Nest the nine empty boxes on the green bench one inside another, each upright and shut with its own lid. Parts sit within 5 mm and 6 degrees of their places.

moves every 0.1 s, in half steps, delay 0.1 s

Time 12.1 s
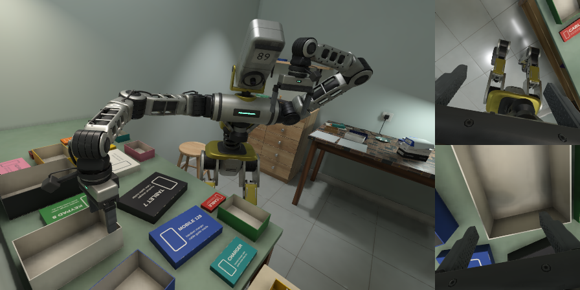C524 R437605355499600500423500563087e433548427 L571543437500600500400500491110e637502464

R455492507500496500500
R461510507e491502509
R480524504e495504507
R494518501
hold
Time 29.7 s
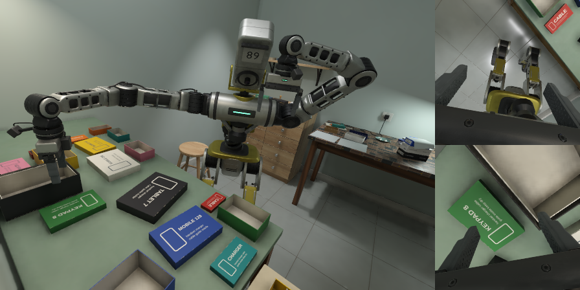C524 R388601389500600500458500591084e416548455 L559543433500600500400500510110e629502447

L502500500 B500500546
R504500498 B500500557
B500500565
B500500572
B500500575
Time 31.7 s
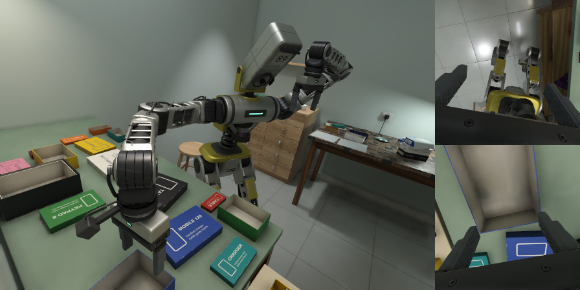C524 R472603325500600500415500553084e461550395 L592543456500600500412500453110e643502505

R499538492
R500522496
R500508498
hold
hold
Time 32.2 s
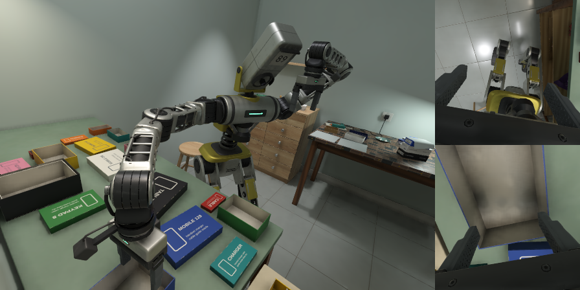C524 R472609323500600500415500553084e463552395 L592543455500600500412500453110e643502505

R500514500
R500530500
R500536500
R500532500498498500500
R500518500
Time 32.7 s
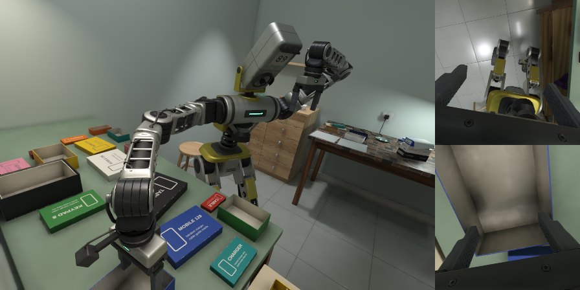C524 R472615323500600500415500553084e462555395 L592543455500600500412500453110e643502505

R498506500500500500518
R500500500
hold
hold
hold
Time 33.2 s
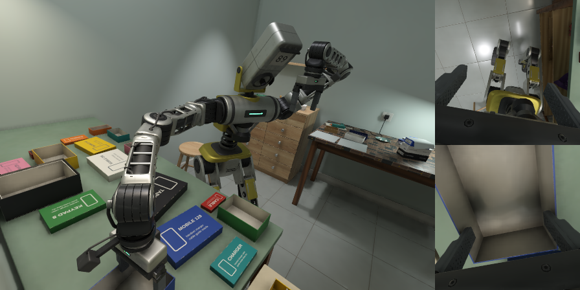C524 R472617323500600500415500552098e462555394 L592543455500600500412500453110e643502505

R500492500
R500480500
R500452500
R500426500
R500408504500498500500
R499404510500494502500e497456506
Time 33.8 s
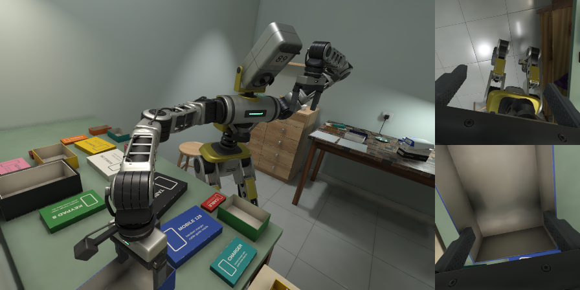C524 R472607323500600500415500552098e462552395 L592543455500600500412500453110e643502505

R497420527500482500500
R493442545500472500500
R490464554500466500500
R492476553500464500500
R494480553500464500500
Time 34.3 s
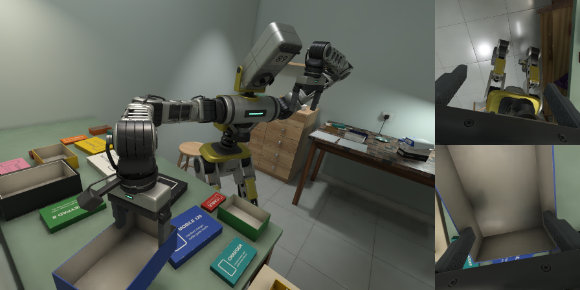C524 R471588333500600499405500533098e450545403 L592543455500600500412500453110e643502505

R492482551500466500500
R493484541500470500500
R495488529500478500500
R498494516502488500500
hold
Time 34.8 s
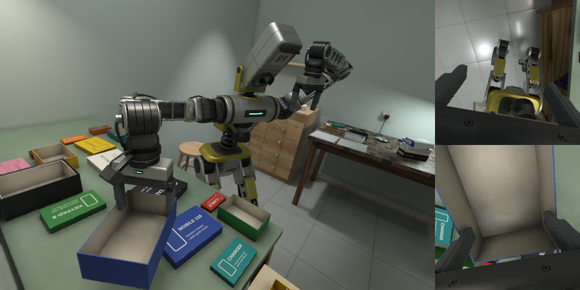C524 R469584344500600499400500507098e442547409 L592543455500600500412500453110e643502505

hold
hold
B500500499
B500500493
B500500481
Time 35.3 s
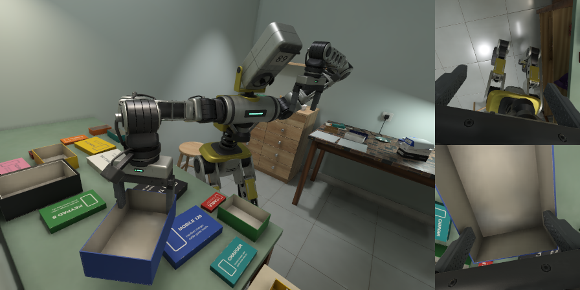C524 R468584345500600500400500507098e442547409 L592543455500600500411500454110e643502504

R498500500 B500500467
B500500454
R496500502 B500500444
L498500498 B500500435
B500500429
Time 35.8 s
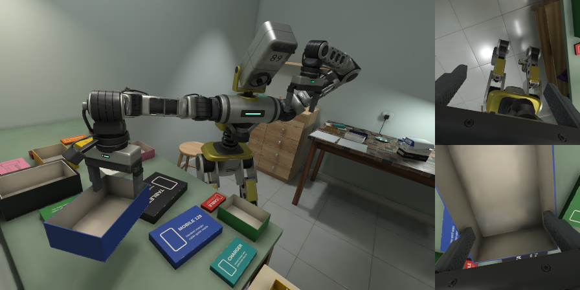C524 R446585357500600500402500522098e431547422 L584543447500600500405500468110e643502491

B500500425
B500500424
B500500426
B500500431
B500500438
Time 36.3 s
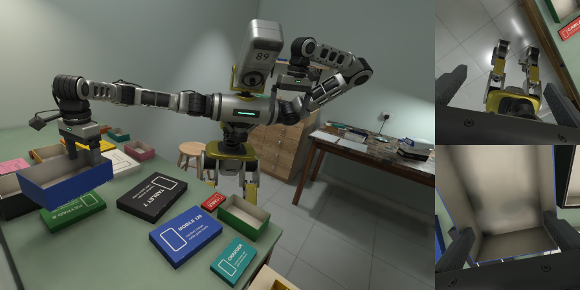C524 R407585391500600500413500550098e412547461 L567543435500600500400500498110e634502457

B500500447
B500500458
R502498498 L502500500 B500500470
B500500484
R502498496
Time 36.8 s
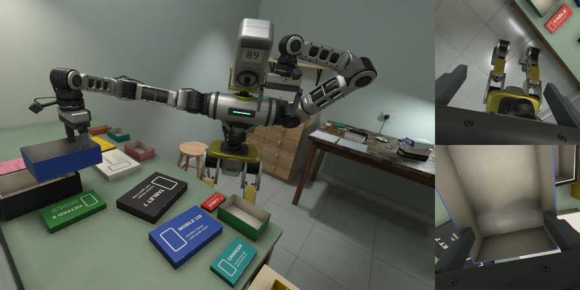C524 R393584410500600500421500562098e408547479 L557543432500600500401500512110e627502444

R502500498 L502500502
hold
hold
hold
hold
R482506498
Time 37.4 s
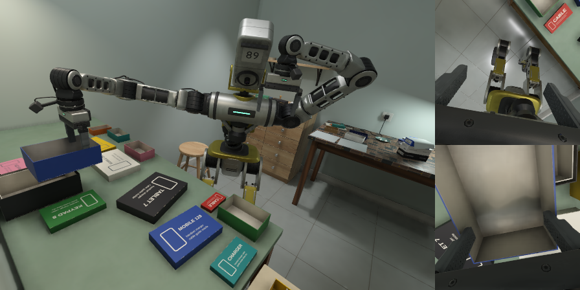C524 R394584409500600500421500562098e408547478 L558543432500600500401500512110e628502444

R461512496
R441520493
R428524490
R422526491
R424526491
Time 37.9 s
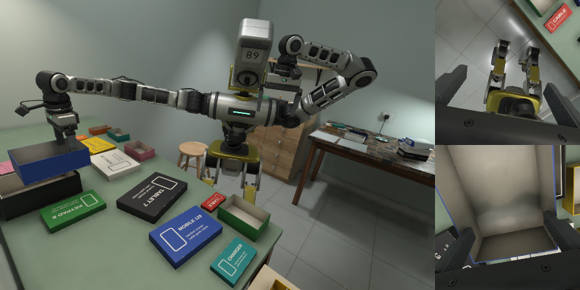C524 R382588408500600500421500562098e409547474 L558543432500600500401500512110e628502444

R439520493
R455514495
R477506497
R492502499
hold
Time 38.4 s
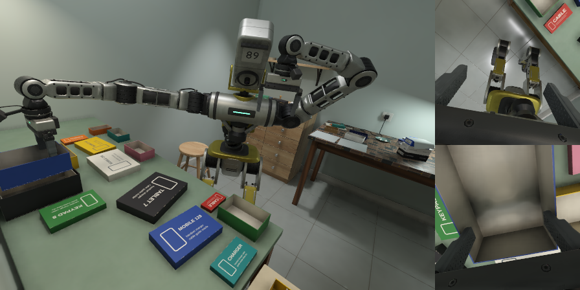C524 R368593407501600500421500561098e413547463 L558543432500600500401500512110e628502444

hold
R502522500
R504546500
R502562500
R500566500
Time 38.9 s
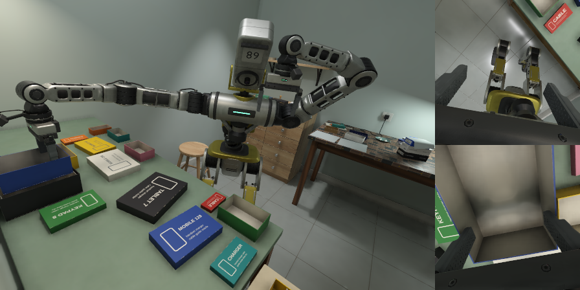C524 R369600407500600500421500561098e412551465 L558543432500600500401500512110e628502444

R500566500
R500560500e500514500
R500544500
R500526500
R500512500
